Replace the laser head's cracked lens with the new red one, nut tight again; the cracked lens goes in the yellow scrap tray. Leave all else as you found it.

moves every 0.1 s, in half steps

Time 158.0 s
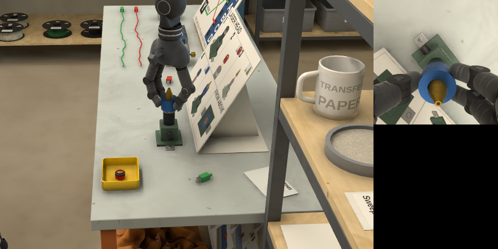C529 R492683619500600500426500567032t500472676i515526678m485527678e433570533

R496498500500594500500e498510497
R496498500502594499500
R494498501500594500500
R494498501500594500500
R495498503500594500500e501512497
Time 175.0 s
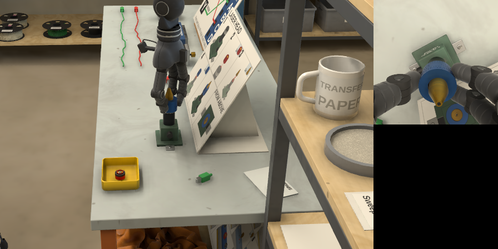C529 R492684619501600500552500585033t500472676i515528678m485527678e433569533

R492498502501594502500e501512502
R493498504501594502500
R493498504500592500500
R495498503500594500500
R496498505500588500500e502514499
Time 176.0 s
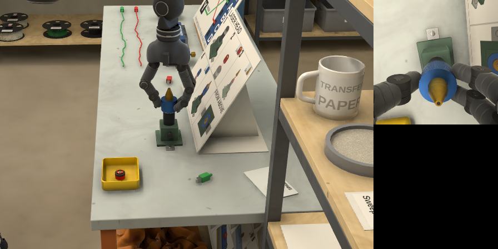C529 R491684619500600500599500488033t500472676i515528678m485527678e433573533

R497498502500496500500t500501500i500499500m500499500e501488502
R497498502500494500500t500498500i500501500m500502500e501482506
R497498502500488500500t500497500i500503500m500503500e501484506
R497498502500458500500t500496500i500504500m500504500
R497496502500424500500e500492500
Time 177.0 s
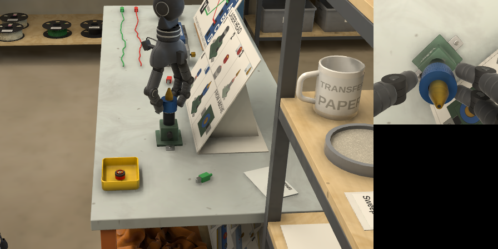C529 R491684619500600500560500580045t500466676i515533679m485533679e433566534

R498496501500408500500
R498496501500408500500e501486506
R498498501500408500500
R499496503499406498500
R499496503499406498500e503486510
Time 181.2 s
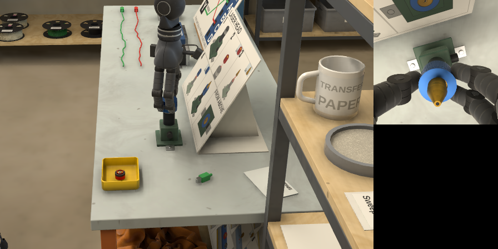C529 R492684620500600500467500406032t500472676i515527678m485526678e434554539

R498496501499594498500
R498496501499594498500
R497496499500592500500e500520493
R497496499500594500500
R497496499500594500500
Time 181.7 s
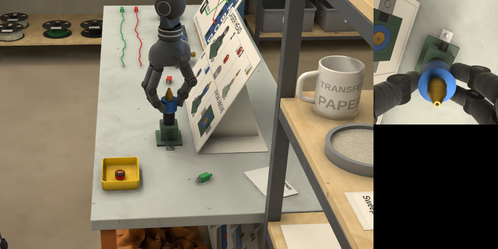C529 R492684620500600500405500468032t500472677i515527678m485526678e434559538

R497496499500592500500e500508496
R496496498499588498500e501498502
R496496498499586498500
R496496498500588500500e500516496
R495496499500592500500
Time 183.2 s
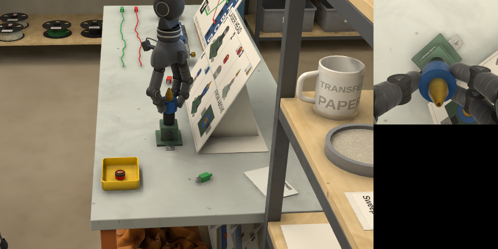C529 R491684619500600500571500571032t500472677i515527678m485526678e433568534

R493496504500592500500e501516497
R493496504500592500500e501516497
R496496505500594500500e501512497
R496496505500590500500
R496496505500560500500
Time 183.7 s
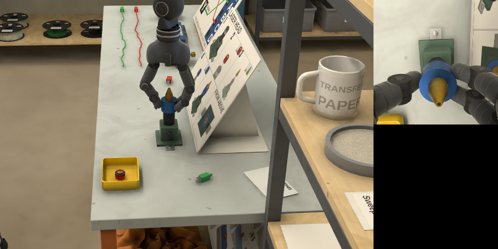C529 R491684619500600500600500493032t500473677i515527678m485527678e433572533

R497496502500522500500
R497496502500504500500
hold
Rt500512496i500490497m500490497
R497496502500498500500t500505499i500496499m500496499e500494500
R497496502500496500500t500499500i500501500m500501500e501484506
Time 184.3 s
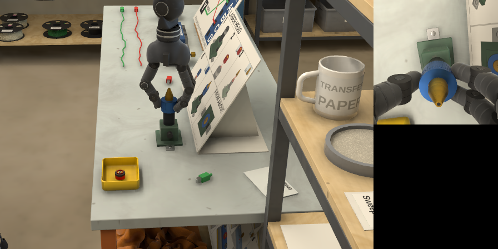C529 R491684619500600500599500489032t500472677i515528678m485527678e433571533

R498496504500496500500t500498500i500502500m500502500e502482508
R498496504500494500500t500497500i500503500m500503500e501486506
R497496502500464500500t500496500i500504500m500504500e500492500
R497498499500428500500t500495500i500504500m500505500
R497496499500412500500e500486504
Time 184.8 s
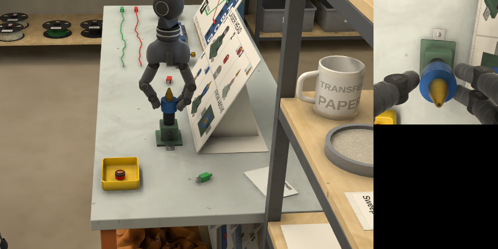C529 R491684619500600500598500519042t500467677i515532679m485532679e434567534

R497498499500406500500m500502499
R500494500500406500500m500500499
R499496498500406500500e501492502
R497498499500406500500i500500499
R498498501499406498500e502488508
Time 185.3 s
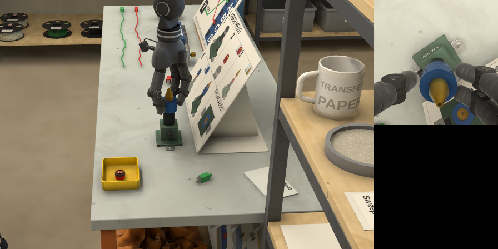C529 R491684619500600500546500589046t500465677i515533678m485533678e433563535

R498496501499406498500
R499494503498406501500e502484508
R499496503498406501500
R499496503500410500500
R498496501500414500500
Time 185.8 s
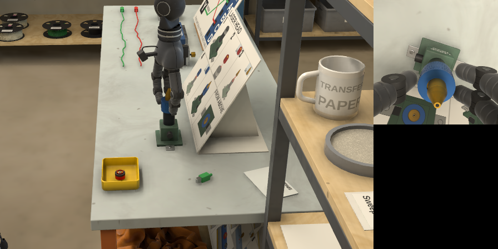C529 R492684619500600500459500591046t500465677i515533678m485533678e434559537

R498496501500412500500
R497498502500410500500
R498498504500408500500
R498496504499406498500e503488510
R498496504499408498500
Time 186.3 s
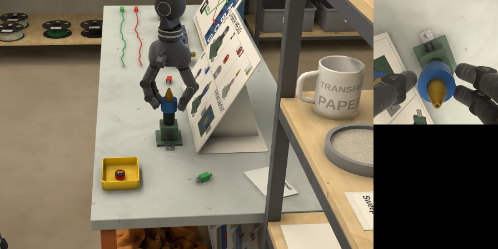C529 R492684619500600500404500526046t500465677i515533678m485533678e434557538

R498494504500406500500e502488508
R497496502500406500500
R498496504500406500500e503482512
R497496502500406500500
R497496502500406500500
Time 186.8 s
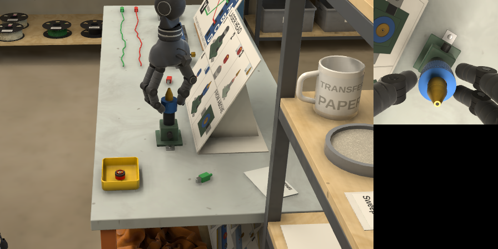C529 R492684620500600500420500440046t500465677i515533678m485533678e434552540

R497498502500408500500e503482512
R497496502500408500500
R495496503500406500500
R494496501500406500500
R497496502500406500500e502484511
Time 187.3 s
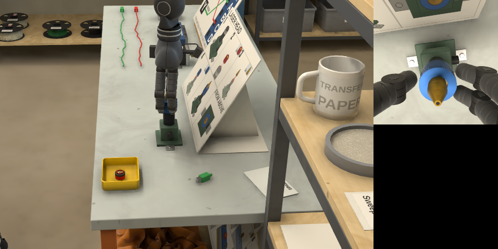C529 R491684620500600500498500400046t500465677i515533678m485533678e434547543

R496496500500408500500
R496496500500408500500e501480513
R496496500500408500500
R496496500500438500500
hold
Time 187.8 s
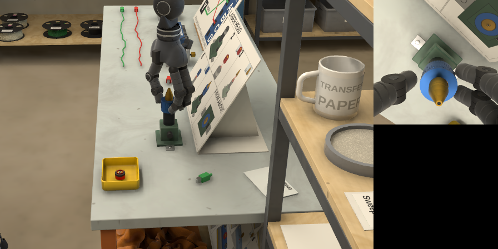C529 R491684620500600500570500429046t500465677i515533678m485533678e434541546

hold
R498498501499500498500
hold
R497496502
Rt500503499i500498500m500498500
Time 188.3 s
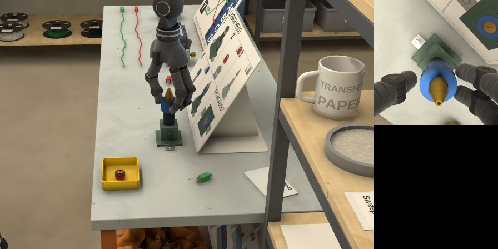C529 R491684620500600500572500430046t500465677i515533678m485533678e434541546

Rt500506499i500496500m500496500
hold
Rt500504500i500496500m500496500
Rt500504500i500496500m500496500
Rt500499500i500501500m500496500
Rt500502500i500498500m500499500
Rt500510497i500492498m500493498
Rt500519494i500485496m500487496
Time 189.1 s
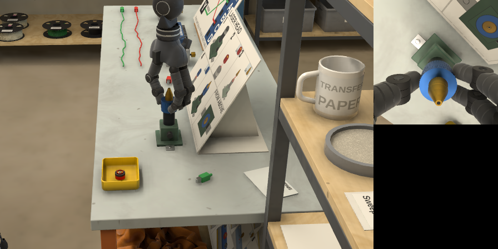C529 R491684620500600500572500430034t500472676i515529678m485528678e434541546

Rm500486496
R497496502500502500500t500519494i500484496m500485496
R497496502500532500500t500519493m500484495e502538480
R499496503500568500500i500484495
R500496500500588500500t500520493i500482495m500483495
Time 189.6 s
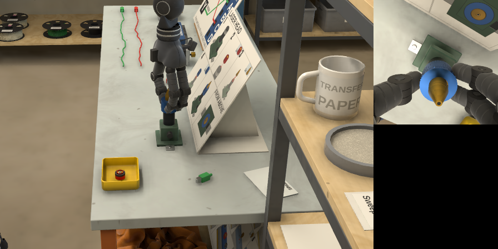C529 R491684620500600500544500410032t500473676i515528678m485527678e434546543

R499496503500592500500t500521492m500483495
R499496503502594499500
R498496501502594499500e499520491
R498496501500594500500
R498496501500594500500
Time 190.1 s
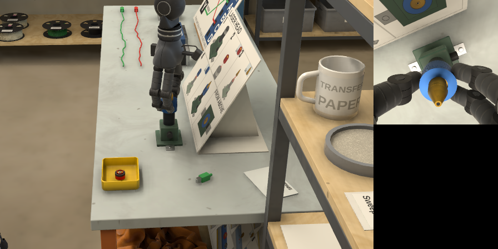C529 R492684620500600500456500410032t500473676i515528678m485527678e434552541

R497496499500594500500
R497496499500594500500e501518495
R497496499499594498500
R497496499499594498500
R496496498500594500500e500522493
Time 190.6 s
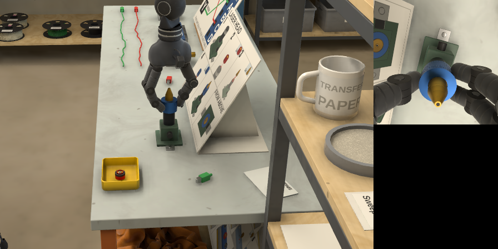C529 R492684620500600500402500480032t500473676i515527678m485527678e434557538

R496496498500592500500
R495496499500592500500e499520491
R495496499500594500500
R495496499500594500500e500512496
R494496501499582498500e500500500
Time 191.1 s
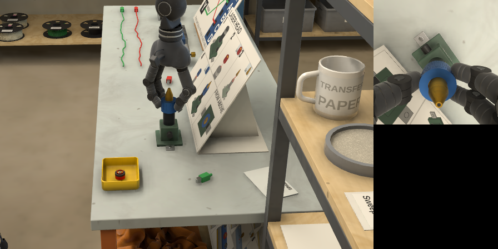C529 R492684619500600500422500563032t500473676i515527678m485527678e434561536

R494496501499568498500
R494496501500554500500e500508496
R494496501500544500500
R494496501500536500500
R494496501500530500500
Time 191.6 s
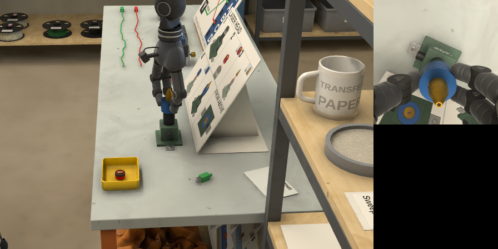C529 R492684619500600500459500591032t500473676i515527678m485527678e434562536

R494496501500528500500
R494496501500528500500e501502502
R494496501500526500500
R495496503500526500500
R495496503500528500500
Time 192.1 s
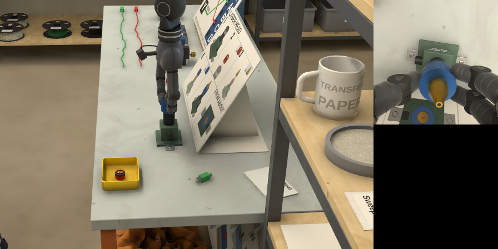C529 R492684619500600500485500599032t500473676i515527678m485527678e433563535

R494496501500528500500
R495496503498528501500
R495496503498528501500
R495496503500528500500
R495496503499528498500e501500502
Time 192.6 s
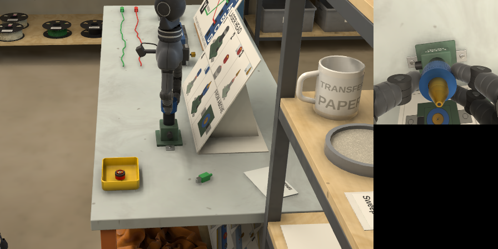C529 R492684619500600500512500599032t500473676i515527678m485527678e433565535

R495496503499528498500
R495496503500528500500
R495496503500528500500
R495496503500528500500
R495496503500522500500
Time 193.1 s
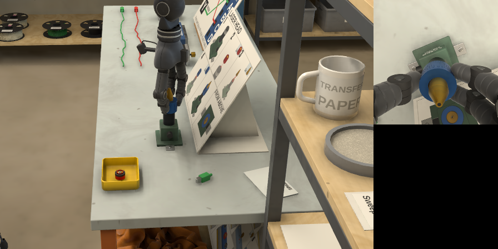C529 R492684619500600500538500593032t500473676i515527678m485527678e433565534

R495496503500514500500
R495496503500510500500
R495496503500510500500
R495496503500510500500
R495496503500510500500
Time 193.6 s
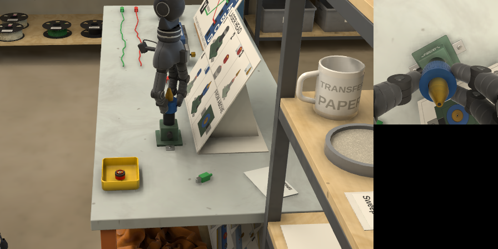C529 R492684619500600500546500589032t500473676i515527678m485527678e433566534

R495496503500510500500
R495496503498510501500
R495496503498512501500
R495496503500512500500e501496502
R495496503500512500500
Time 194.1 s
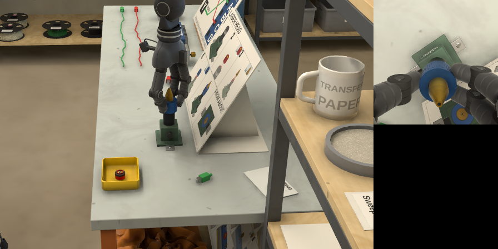C529 R492684619500600500554500584032t500473676i515527678m485527678e433566534

R497496502500500500500
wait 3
R497496502
Rt500521492i500485495m500484495
Rt500510497i500493498m500492498
Rt500499500i500500501m500500501
Rt500498500i500501500m500502500
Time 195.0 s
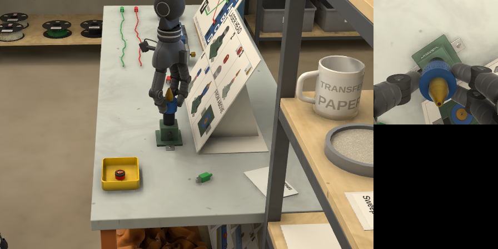C529 R492684619500600500553500585035t500471677i515528678m485528679e433566534

Rt500497500i500503500m500503500
Rt500497499i500504499m500504499
Rt500493500i500507500m500507500
Rm500505500
Ri500503500
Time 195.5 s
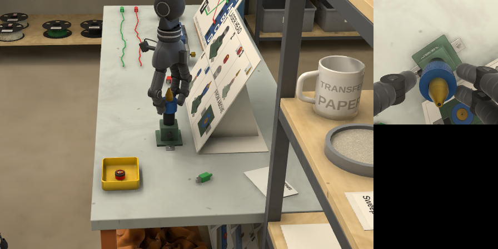C529 R491684619500600500553500585049t500464676i515535678m485535678e433566534

Ri500501500
hold
R498488501
R498472501e498472504
R497452502e495454508
R497432502
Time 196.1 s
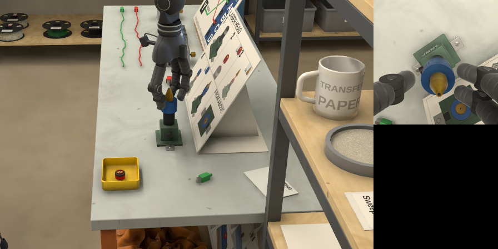C529 R492679619500600500553500585050t500463676i515535678m485535678e433560535

R494418501
R492410502
R484408505498500501500e489464497
R473408509e486458497
R461420512e483452499
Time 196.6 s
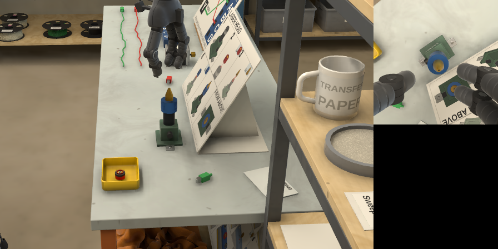C529 R488655620500600500553499585050t500463676i515535678m485535678e428550533

R454434514e478438502
R461450512e480438505
R468466510498500501500e484448508
R481482507e490468506
R490492503
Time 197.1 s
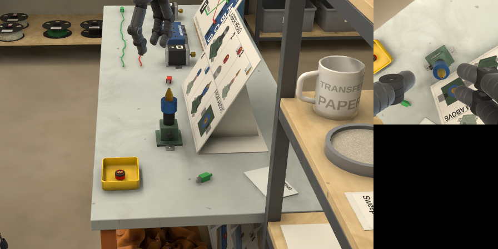C529 R480644622500600500553500585050t500463676i515535678m485535678e423535534

R497496502
hold
hold
hold
hold
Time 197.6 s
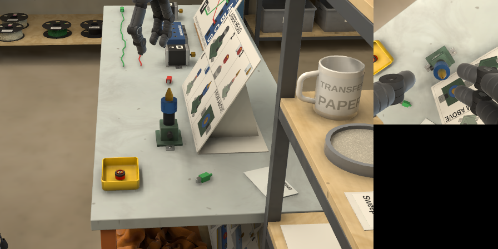C529 R479644622500600500553500585050t500463676i515535678m485535678e423534534

hold
hold
hold
hold
hold
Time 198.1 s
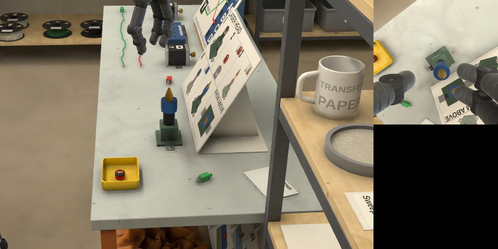C529 R480644622500600500553500585050t500463676i515535678m485535678e423534534

done
